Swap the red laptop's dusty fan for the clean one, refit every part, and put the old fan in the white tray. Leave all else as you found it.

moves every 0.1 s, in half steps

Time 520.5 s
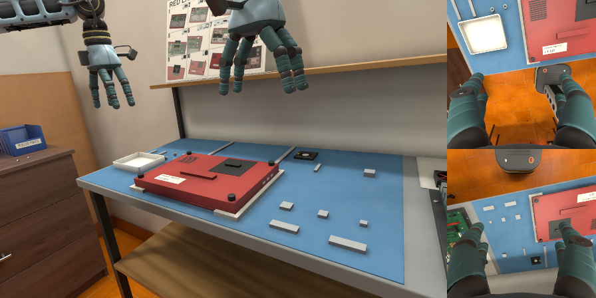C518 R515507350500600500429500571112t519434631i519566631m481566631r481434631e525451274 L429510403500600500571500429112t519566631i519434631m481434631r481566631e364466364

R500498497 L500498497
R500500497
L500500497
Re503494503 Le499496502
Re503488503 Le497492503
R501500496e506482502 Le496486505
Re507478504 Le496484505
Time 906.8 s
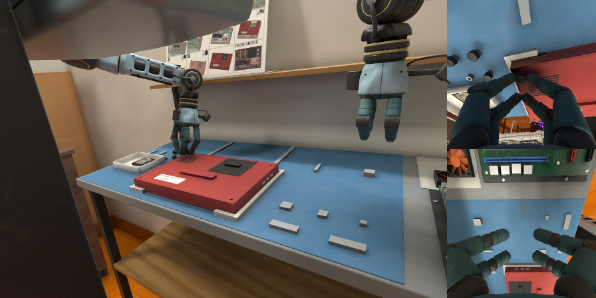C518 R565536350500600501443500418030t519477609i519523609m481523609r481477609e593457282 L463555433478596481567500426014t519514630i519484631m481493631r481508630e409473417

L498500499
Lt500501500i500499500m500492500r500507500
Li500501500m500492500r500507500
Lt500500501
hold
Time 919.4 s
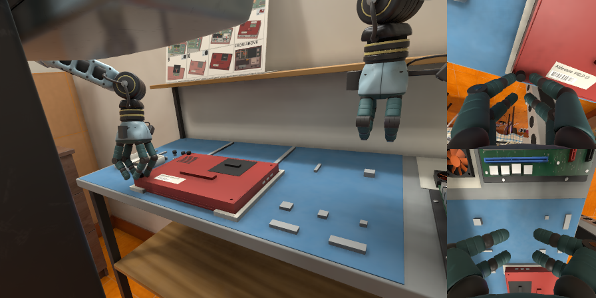C518 R565536350500600501443500418030t519477609i519523609m481523609r481477609e593457282 L438555392494597476597500475021t519520630i519483630m481485631r481514631e377460401

Li500498501m500497500
Li500501500r500502500
Lt499498500i500502500
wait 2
L498498499t500499500
L498494499
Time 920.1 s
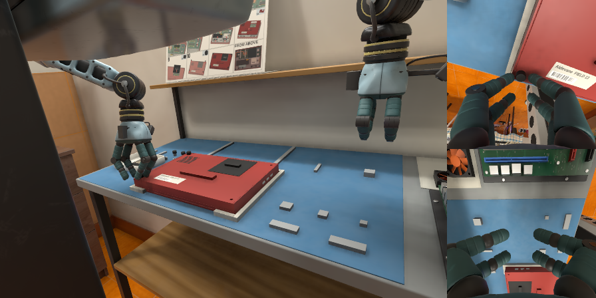C518 R565536350500600501443500418030t519477609i519523609m481523609r481477609e593457282 L438555392494597476597500475020t518518631i519482631m481482631r481518631e377460401

L500488500
L500482497503500500500
L498482496515500497500t500501500
L497486495528500494500
L497490495526500493500
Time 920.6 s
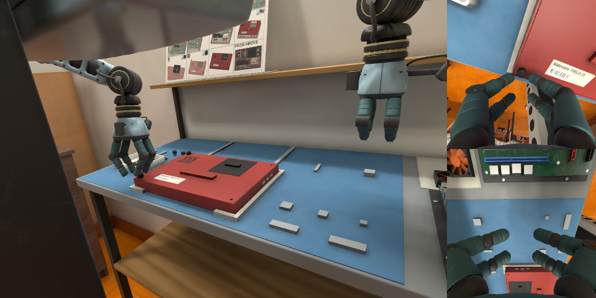C518 R565536350500600500443500418030t519477609i519523609m481523609r481477609e593457282 L438553392496599485597501475020t518518631i519482631m481482631r481518631e375458399

hold
hold
hold
hold
hold
Lt500495500i500504500m500504500r500495500
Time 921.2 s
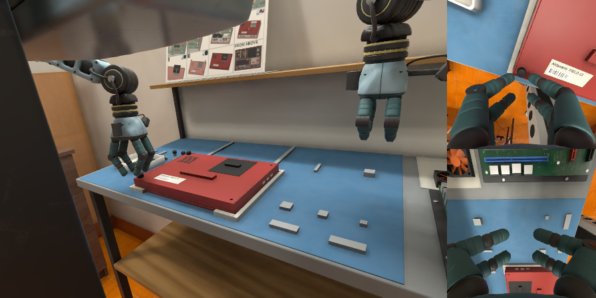C518 R565536350500600500443500418030t519477609i519523609m481523609r481477609e593457283 L438552392497599490597500475021t518518631i519482631m481482631r481518631e374456398

hold
Lt500495500i500504500m500504500
Lt500495500i500504500m500504500r500495500
Li500504500m500504500r500496500
Li500504500m500504500
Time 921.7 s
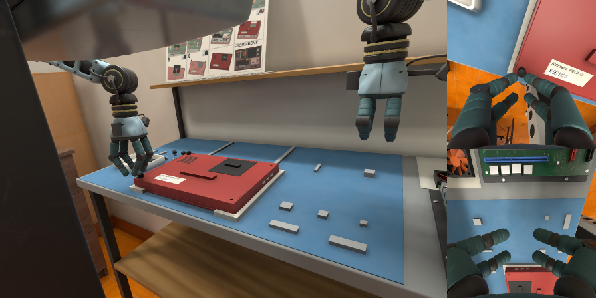C518 R565536350500600501443500418030t519477609i519523609m481523609r481477609e593457283 L438552392497599490597500475007t518511631i519487631m481488631r481511631e374456398

Lt500497499i500503499m500503499r500496499
Lt500493497i500509496m500509496r500490496
L498500499t500498499i500502499m500502499r500497499
L498502499t500496499i500507498m500506498r500494498
L498504499t500503502i500498502m500498502r500503502
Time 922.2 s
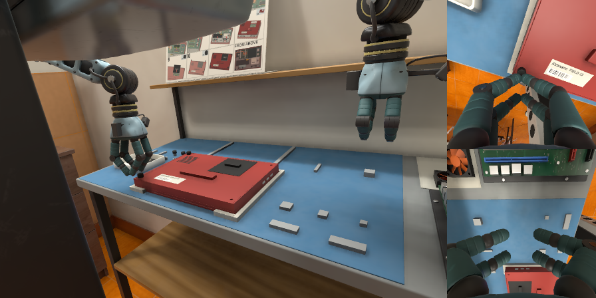C518 R565536350500600501443500418030t519477609i519523609m481523609r481477609e593457283 L438552392497599490597500475000t518506630i519492629m481492629r481506630e374456398

L500508497
L500512497r500503501
L500516497
L500516497
L498514499
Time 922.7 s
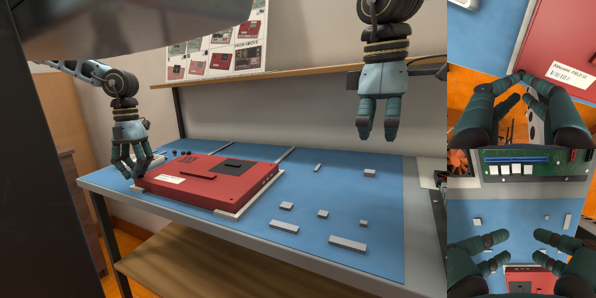C518 R565536350500600501443500418030t519477609i519523609m481523609r481477609e593457283 L438554392497599490597500475002t518509631i519491631m481491631r481509631e375458398

L498514499t500501500
L498514499t500502500
hold
Li500500501
Lt501502501
hold
Lt501503502i500500502
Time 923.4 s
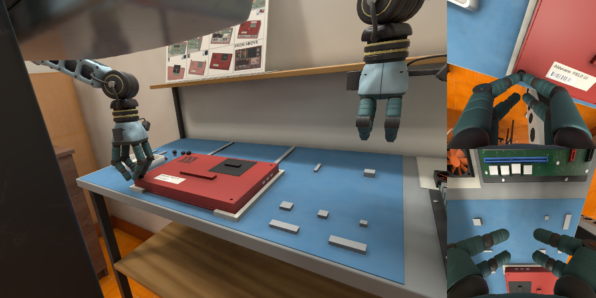C518 R565536350500600501443500418030t519477609i519523609m481523609r481477609e593457283 L438555392497600491597500475002t518509630i519491630m481491631r481509631e375458399

hold
Lt500510502i500492502m500493500r500507500
L498502499t500516501i500486501m500489500r500511500
L498494499t500516500i500485501
L498484499t500506499i500484502
L499476502500502500500t500498500i500495501
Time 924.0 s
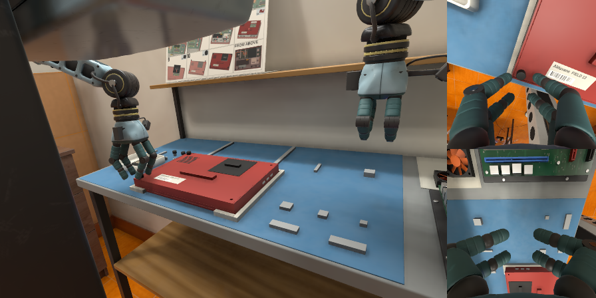C518 R565536350500600500443500418030t519477609i519523609m481523609r481477609e593457283 L438554392497599490597500475032t519524631i519476632m481480631r481520631e375458398

L500474518500504500500t500496500i500501500
L506476543500508500500t500497500i500504499
L510480580499512502500
L514482612497518500500
L518486633497522500500
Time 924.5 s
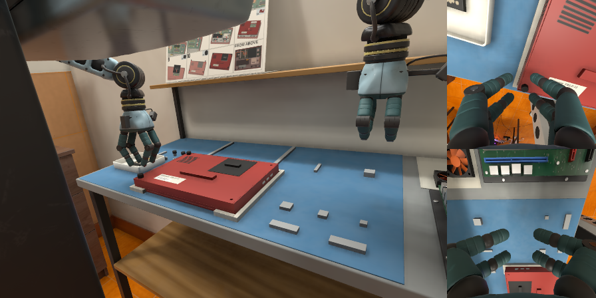C518 R565536350500600501443500418030t519477609i519523609m481523609r481477609e593457283 L439550406496599489594500467025t519521631i519479631m481480631r481520631e376457399

L519490644498522499500
L519494647500524500500
L520498650500524500500e555526547
L520502650500524500500
L518506649500522500500
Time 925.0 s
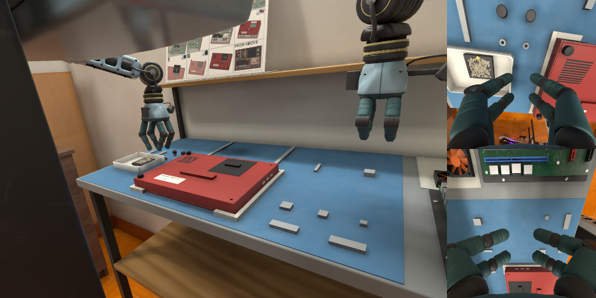C518 R565536350500600501443500418030t519477609i519523609m481523609r481477609e593457282 L443549436494599488588499452025t519521631i519479631m481480631r481520631e385462407

L517508638502522501500
L515512621502520501500
L511522584
L506530546
L500526518
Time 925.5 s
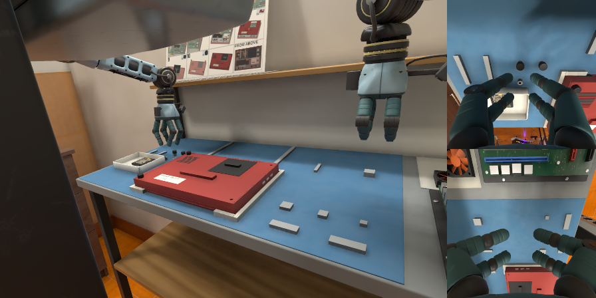C518 R565536350500600501443500418030t519477609i519523609m481523609r481477609e593457282 L446553456493599487582499443025t519521631i519479631m481480631r481520631e398468414

hold
hold
hold
hold
L500510497500502500500
L498522496
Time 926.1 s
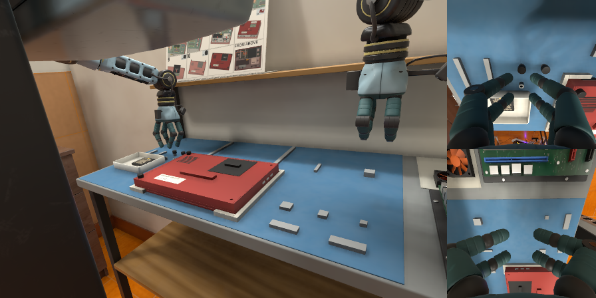C518 R565536350500600501443500418030t519477609i519523609m481523609r481477609e593457282 L446555457492599489582500443025t519521631i519479631m481480631r481520631e399469415

L499532494
L501536496
L500532497
L500522497
L500512497
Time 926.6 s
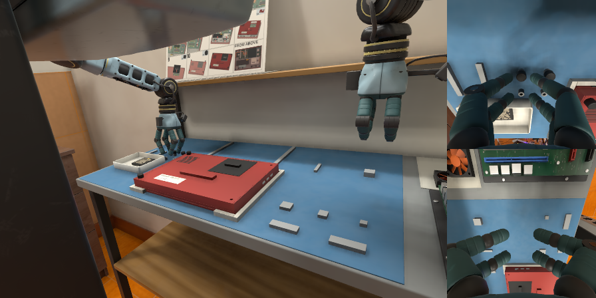C518 R565536350500600501443500418030t519477609i519523609m481523609r481477609e593457282 L446561456492599488582500442025t519521631i519479631m481480631r481520631e401472415

hold
hold
hold
Lt500495500i500505500m500505500r500495500
hold
L498498499t500495500i500505500m500505500r500495500
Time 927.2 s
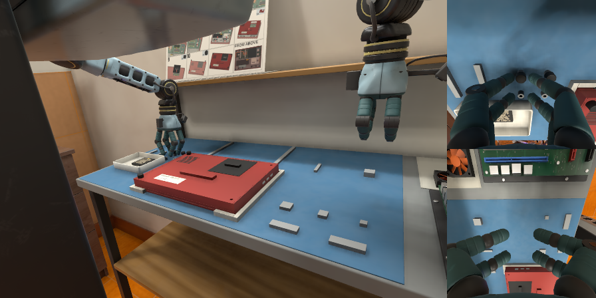C518 R565536350500600501443500418030t519477609i519523609m481523609r481477609e593457282 L446562456492599488582500442021t519518631i519481631m481482631r481518631e401472415

Lt500495500i500505500m500505500r500495500
Lt500495500i500505500m500505500r500495500
Lt500499500i500500501m500505500r500495500
Li500499500m500505500r500495500
Li500500499m500505500r500495500
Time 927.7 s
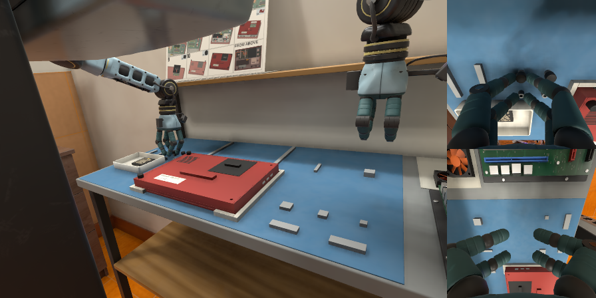C518 R565536350500600501443500418030t519477609i519523609m481523609r481477609e593457282 L446562456492599488582500442014t519514632i519484632m481489631r481510631e401472415

Lm500505500r500495500
Lm500505500r500495500
Lt500494498i500509497m500506497r500494497
Lt500489496i500516494m500513493r500488493
Lt500486494i500521491m500518489r500483489
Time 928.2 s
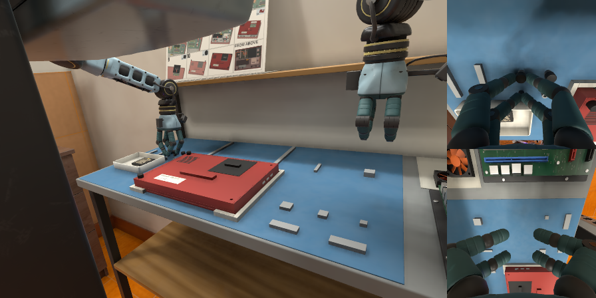C518 R565536350500600501443500418030t519477609i519523609m481523609r481477609e593457282 L446562456492599488582500442012t519513631i519485631m481494631r481506631e401472415

Lm500517490
Lr500483491
hold
hold
L500484497
L500468497
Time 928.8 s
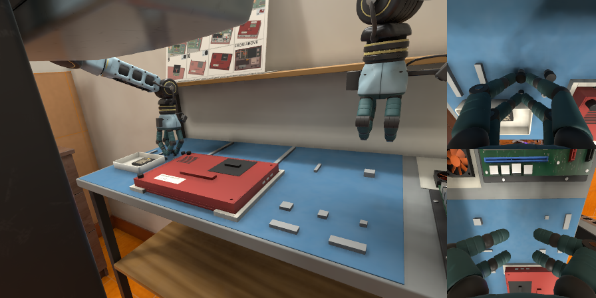C518 R565536350500600500443500418030t519477609i519523609m481523609r481477609e593457282 L446561456492599488582500442010t519512631i519486631m481495630r481506630e401472415

L501444498
L504426493
L516422464
L531430430
L546450396
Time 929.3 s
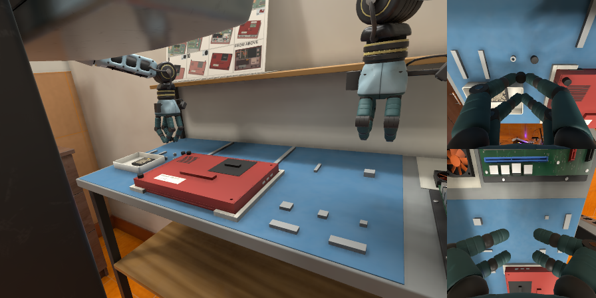C518 R565536350500600500443500418030t519477609i519523609m481523609r481477609e593457282 L449548450493599489582500442010t519512631i519486631m481495630r481506630e395467414

L556466378
L559480367
L561486364
L563490363
L564492361
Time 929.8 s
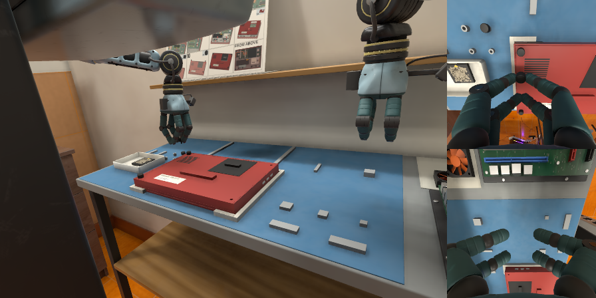C518 R565536350500600500443500418030t519477609i519523609m481523609r481477609e593457282 L461544424492599490582500442010t519512631i519486631m481495630r481506630e394466413

L564494361e539518516
L562496360
L561498362
L561500362
L563502363
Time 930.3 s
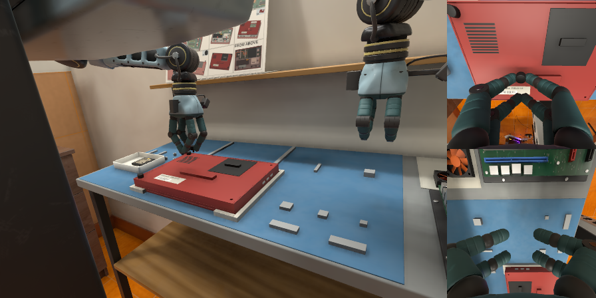C518 R565536350500600500443500418030t519477609i519523609m481523609r481477609e593457282 L474544396492599489582500442010t519512631i519486631m481495630r481506630e404472416

L561504364
L561504364
L561506364
L561508364
L560510366
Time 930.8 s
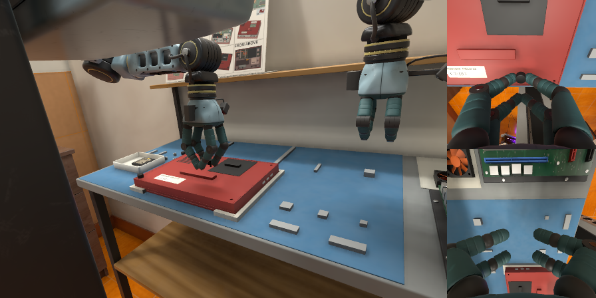C518 R566536350500600500443500418030t519477609i519523609m481523609r481477609e593457282 L487545369492599489582500442010t519512631i519486631m481495630r481506630e425484416

L557510373
L550512388
L533520421
L517528454
L505524481
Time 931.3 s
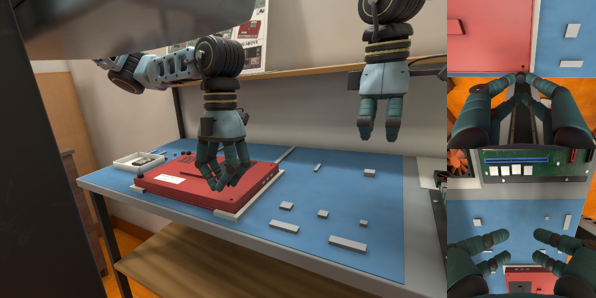C518 R566536350500600501443500418030t519477609i519523609m481523609r481477609e593457282 L495548351492599489582500442010t519512631i519486631m481495630r481506630e443492408

hold
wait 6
L497500500
hold
hold
L500510500
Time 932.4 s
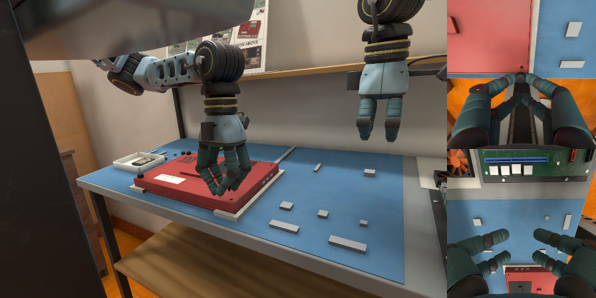C518 R566536350500600501443500418030t519477609i519523609m481523609r481477609e593457282 L496550351492599489582500442010t519512631i519486631m481495630r481506630e443493408

L502520501
L502524501
L500522500
L498518499
L497514500
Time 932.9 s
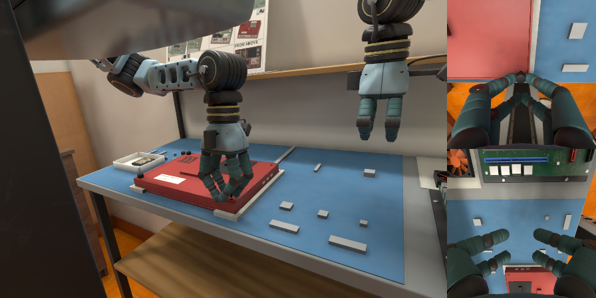C518 R566536350500600501443500418030t519477609i519523609m481523609r481477609e593457282 L496554351492599489582500442010t519512631i519486631m481495630r481506630e443494407

L497510500
hold
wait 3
Lt500494498i500510496m500508496r500491496
Lt500501500i500501500m500501500r500501500
L498500499t500502500i500498500m500498500r500502500
